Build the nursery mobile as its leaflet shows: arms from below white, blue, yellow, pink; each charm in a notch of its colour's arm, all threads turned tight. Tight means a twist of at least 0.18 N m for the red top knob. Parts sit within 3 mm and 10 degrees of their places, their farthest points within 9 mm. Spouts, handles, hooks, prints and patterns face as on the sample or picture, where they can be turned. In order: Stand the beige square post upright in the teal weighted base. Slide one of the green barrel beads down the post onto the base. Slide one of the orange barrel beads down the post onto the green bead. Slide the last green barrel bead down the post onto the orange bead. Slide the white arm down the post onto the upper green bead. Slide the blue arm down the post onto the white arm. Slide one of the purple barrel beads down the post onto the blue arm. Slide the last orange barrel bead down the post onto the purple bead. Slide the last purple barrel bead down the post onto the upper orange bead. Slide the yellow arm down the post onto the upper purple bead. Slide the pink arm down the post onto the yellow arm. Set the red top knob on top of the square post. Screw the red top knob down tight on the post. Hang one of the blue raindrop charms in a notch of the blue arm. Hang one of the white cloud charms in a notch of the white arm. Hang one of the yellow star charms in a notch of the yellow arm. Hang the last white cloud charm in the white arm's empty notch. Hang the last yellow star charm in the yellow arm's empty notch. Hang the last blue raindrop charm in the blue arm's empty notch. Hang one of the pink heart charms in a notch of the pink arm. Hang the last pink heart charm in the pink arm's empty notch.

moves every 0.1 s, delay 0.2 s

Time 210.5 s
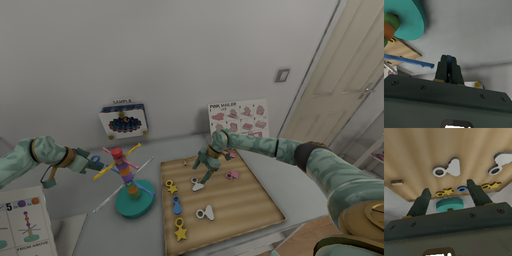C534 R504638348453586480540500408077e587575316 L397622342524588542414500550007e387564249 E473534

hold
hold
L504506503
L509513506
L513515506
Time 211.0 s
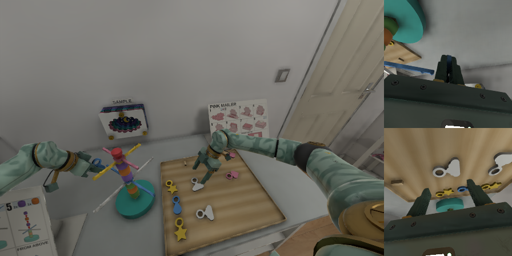C534 R504638348453586480540501408077e587575316 L397623342523588542413499550007e387565248 E473534

L514513504
L514508499
L513502494
L512500493
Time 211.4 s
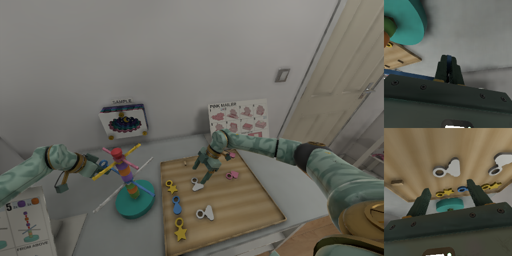C535 R504638348453586480540501408077e587575316 L402629345524588542413499550007e391568251 E473534

L510501493
L507504496
L503505498
hold
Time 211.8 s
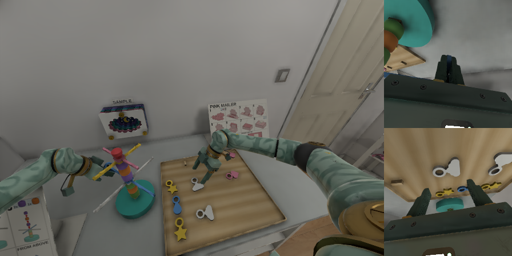C534 R504638348453586480540501408077e587575316 L407630342523588542413499550007e389569249 E473534

L500501499
hold
hold
L500500499500500500517
hold
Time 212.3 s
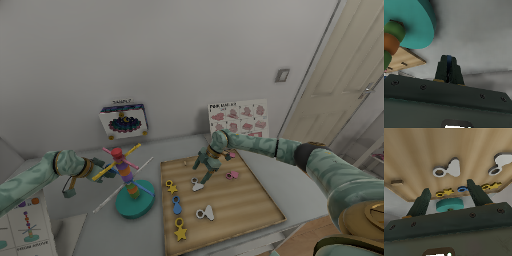C534 R504638348453586480540501408077e587575316 L407631342523588542413499550007e389570249 E473534

hold
hold
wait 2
L498494496
L496488493
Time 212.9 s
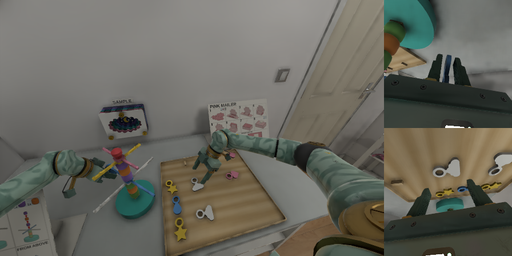C534 R504638348453586480540501408077e587575316 L407631342523588542413499550024e389570249 E473534

L494481491
L495479490
L495481491
L496486493
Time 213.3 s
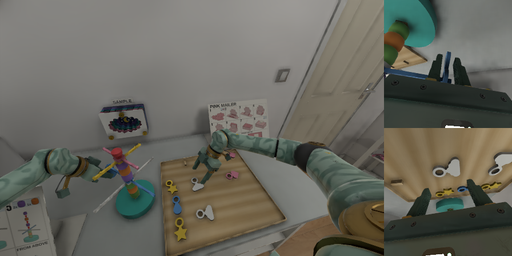C534 R504638348453586480540501408077e587575316 L406625339523588542413499550024e385566245 E473534

L498492496
hold
hold
hold
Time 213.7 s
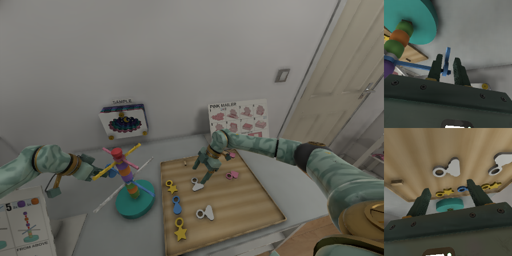C534 R504638348453586480540501408077e587575316 L405621337523588542413499550024e383564243 E473534

R497509499
R494520497
R493526496
R493526497
R496522498
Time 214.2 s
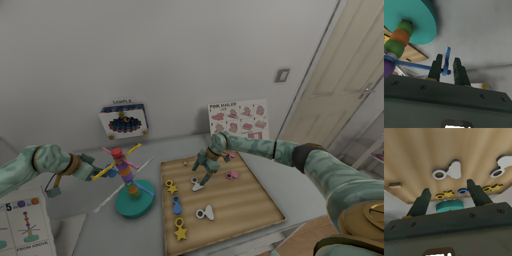C534 R502643348453586480540500408077e584578316 L405621337523588542413499550024e383564243 E473534

R498515499
R499508499
hold
hold
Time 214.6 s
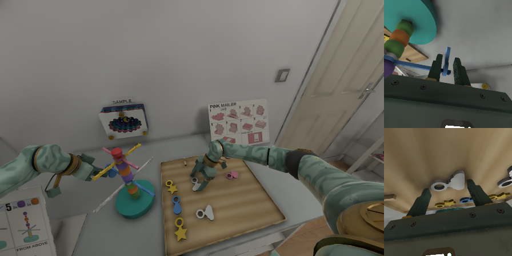C534 R501651347453586480540500408077e581581315 L405621337523588542413499550024e383564243 E473534

R500499500500501499460
R500499500500501500460
R500499500500500500460
R501499500500500500490
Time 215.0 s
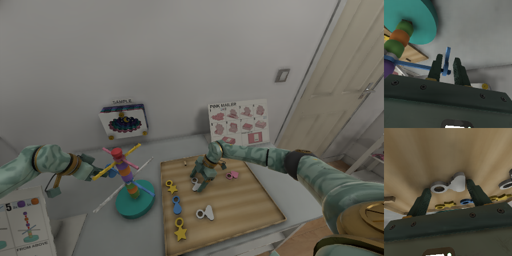C534 R501652347454586480539500408067e581582315 L405621337523588542413499550024e383564243 E473534

R500499499500500500490
R500499499500500500490
hold
hold
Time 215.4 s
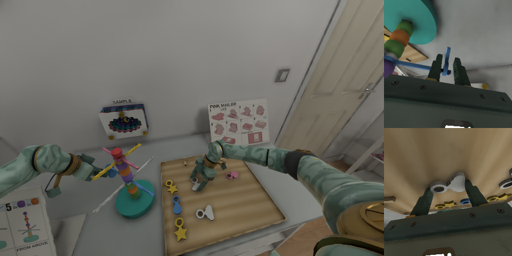C534 R500652347453586480539500408067e581582315 L405621337523588542413499550024e383564243 E473534

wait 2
R500488499 L504490497500502497520
R499475498500499501500 L509479494501504494500
R494465494501495506500 L514467490501507491500
R488462489502491510500 L516462487501509488500
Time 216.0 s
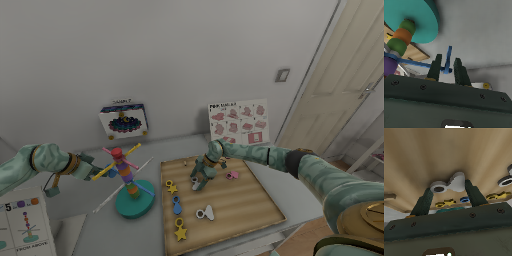C535 R500647347453586480539501408067e583579316 L406617336528586542415502552044e382563242 E473534

R484461486502489513500 L517458486502511486500
R483462485502488515500 L516458484502511486500
R483463484502487516500 L516458483502512486500
R483463484502487515500 L517459483502512485500
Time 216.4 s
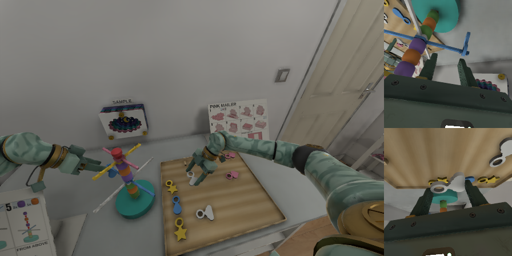C534 R494631342442578476551512415067e587576315 L413601330549578538425516564044e378560238 E473534

R483463484502487515500 L519462484501512485500
R482463484502488516500 L520466485501512485500
R483464484502488516500 L521469485502512485500
R484464484502487515500 L523471485502511485500
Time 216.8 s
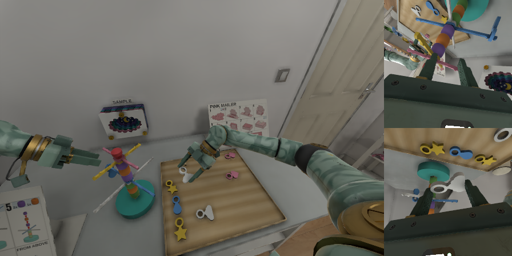C534 R487615335432565466562527426067e587576315 L421585324570565529441529576044e377558237 E473534

R484463484502487515500 L524472486501511485500
R483463483502487516500 L526473487501512485500
R484463483502487516500 L532475490502512485500
R485463483502488515500 L538478492502511486500
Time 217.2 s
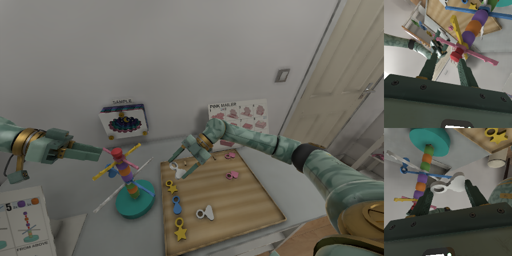C534 R481602329427552457566542438067e585576316 L429574319584550520459537583044e378559237 E473534

R485463483502488515500 L539481494501510487500
R485463484502488516500 L535484496501509488500
R485463484502487516500 L527488497501507491500
R485464484503487515500 L519492498501505494500
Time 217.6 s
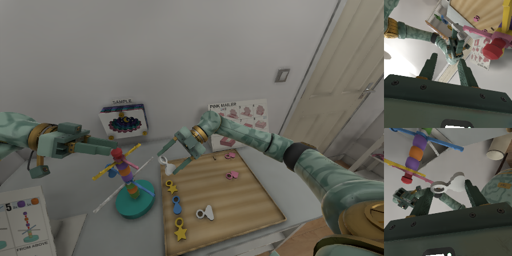C534 R474586322426537445565559453067e580577318 L445566316595532506480541589044e382563242 E473534

R486466484503489514500 L510495498
R489470486502490512500 L503498499500501498500
R492477490501492510500 L500499499500500499500
R494484493500495507500
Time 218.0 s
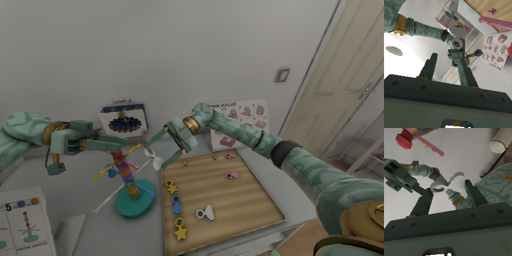C534 R468570315431523432557575468067e570577322 L452563315597524500489541590044e386565246 E473534

R497492496
R500497498500499501500
hold
hold
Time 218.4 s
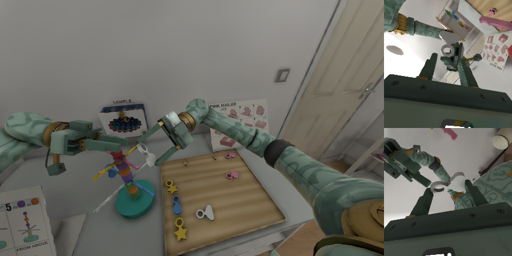C534 R467566313433519429554579470067e567577323 L452563315597524500489541590044e386565246 E473534

hold
hold
L510501499
L519503498
L524505499500500501500
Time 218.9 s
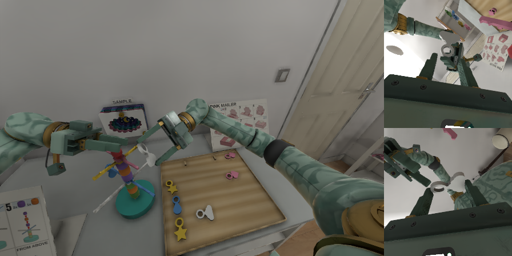C534 R467566313433519428554579471067e567577323 L453563315597524501489541590044e386566246 E473534

L524505499
L522504500
L517504500
L510502500
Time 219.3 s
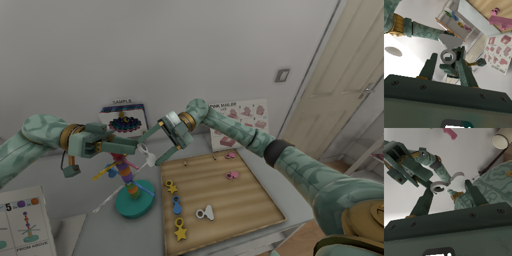C534 R467566313433519428554579471067e567577323 L462565315597525500489541591044e388568248 E473534

hold
hold
L500500499500499500460
L500500499500500500460
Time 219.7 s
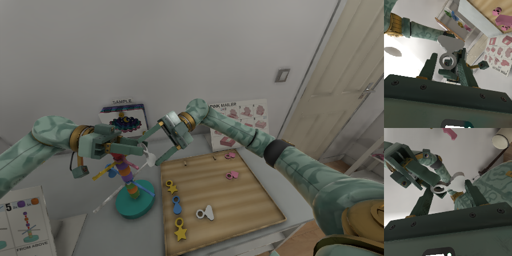C534 R467566313433519428554579471067e567577323 L465566315597525500489541591044e389569249 E473534

L500500499500500500461
R500499499
hold
hold
